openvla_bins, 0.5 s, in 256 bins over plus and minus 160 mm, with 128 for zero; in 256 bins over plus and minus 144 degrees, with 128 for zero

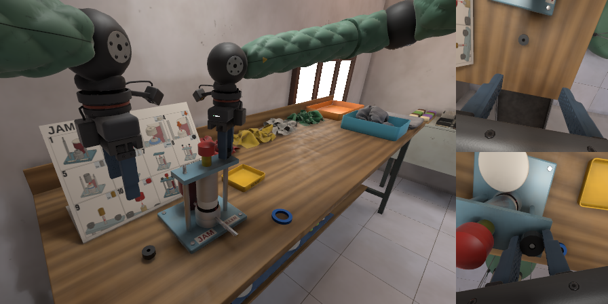R -6 -2 583, -2 91 42, 37 -38 85, 29. L -180 49 390, -1 91 42, 66 32 -68, 75. Base. Camera 443, 2 -91 -42

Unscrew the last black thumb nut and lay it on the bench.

128 128 128 128 119 124 101 128 128 128 128 128 128 173 128 128 128
